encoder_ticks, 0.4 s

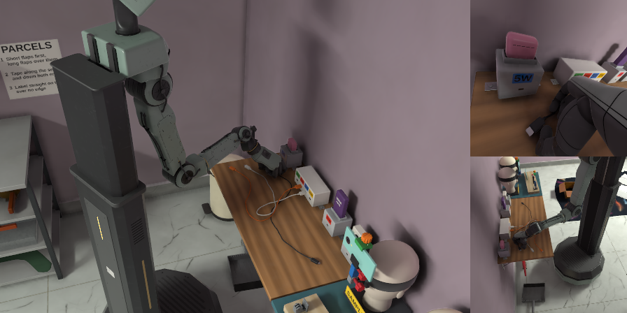R joints 2 7 90 -33 -73 79, 622 -110 -2, 25 6 -97, 29 -96 2, 19, tips 22 29 128, 23 82 130, 7 53 89, -13 48 80. Torso joints 672. Base. Camera -644 -1002 1244, 60 53 -60, 67 -74 2
2066,2129,3071,1676,1218,2952,19,22,29,128,23,82,130,7,53,89,-13,48,80,672,0,0,2048

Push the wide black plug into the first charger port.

2108,2106,3097,1788,1327,2726,15,22,30,128,23,82,130,8,53,90,-13,48,80,672,0,0,2048
